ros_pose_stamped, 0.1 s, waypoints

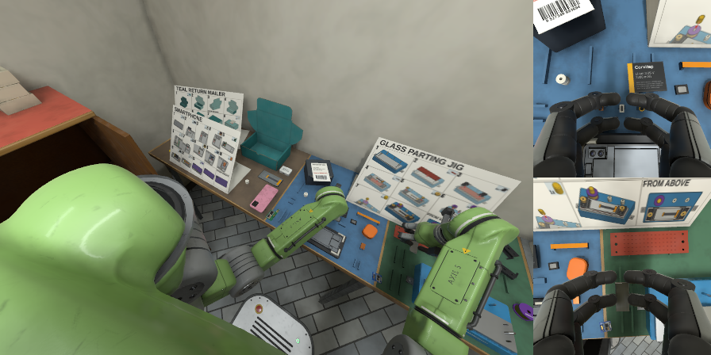R 552 -254 110, 34 -3 -94, -1 -100 3, 8, tips 18 -14 129, 18 10 128, -18 15 131, -18 -15 131. L 552 36 45, 49 0 -87, -1 -100 0, 6, tips 18 12 129, 18 -10 129, -18 -10 129, -18 10 129. Base. Camera 97 41 699, 54 35 -76, 54 -84 0
right_pose: {position: {x: 0.5525, y: -0.2538, z: 0.1100}, orientation: {x: 0.985, y: -0.005, z: 0.172, w: 0.016}}
right_gripper: {position: 0.0075}
right_thumb: {thumb_x: 0.0184, thumb_y: -0.0137, thumb_z: 0.1287}
right_index: {index_x: 0.0184, index_y: 0.0099, index_z: 0.1280}
right_middle: {middle_x: -0.0184, middle_y: 0.0149, middle_z: 0.1308}
right_ring: {ring_x: -0.0184, ring_y: -0.0151, ring_z: 0.1307}
left_pose: {position: {x: 0.5516, y: 0.0359, z: 0.0448}, orientation: {x: 0.967, y: -0.005, z: 0.255, w: 0.000}}
left_gripper: {position: 0.0060}
left_thumb: {thumb_x: 0.0184, thumb_y: 0.0120, thumb_z: 0.1295}
left_index: {index_x: 0.0184, index_y: -0.0100, index_z: 0.1290}
left_middle: {middle_x: -0.0184, middle_y: -0.0104, middle_z: 0.1287}
left_ring: {ring_x: -0.0184, ring_y: 0.0103, ring_z: 0.1287}
base: {forward: 0.0000, left: 0.0000, turn_left: 0.000}

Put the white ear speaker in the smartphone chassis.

right_pose: {position: {x: 0.5527, y: -0.2531, z: 0.1100}, orientation: {x: 0.985, y: -0.007, z: 0.173, w: 0.016}}
right_gripper: {position: 0.0073}
right_thumb: {thumb_x: 0.0184, thumb_y: -0.0129, thumb_z: 0.1303}
right_index: {index_x: 0.0184, index_y: 0.0102, index_z: 0.1286}
right_middle: {middle_x: -0.0184, middle_y: 0.0099, middle_z: 0.1282}
right_ring: {ring_x: -0.0184, ring_y: -0.0101, ring_z: 0.1280}
left_pose: {position: {x: 0.5562, y: 0.0354, z: 0.0362}, orientation: {x: 0.967, y: -0.006, z: 0.255, w: -0.001}}
left_gripper: {position: 0.0090}
left_thumb: {thumb_x: 0.0184, thumb_y: 0.0134, thumb_z: 0.1309}
left_index: {index_x: 0.0184, index_y: -0.0113, index_z: 0.1302}
left_middle: {middle_x: -0.0184, middle_y: -0.0126, middle_z: 0.1306}
left_ring: {ring_x: -0.0184, ring_y: 0.0126, ring_z: 0.1306}
base: {forward: -0.0001, left: 0.0004, turn_left: 0.000}
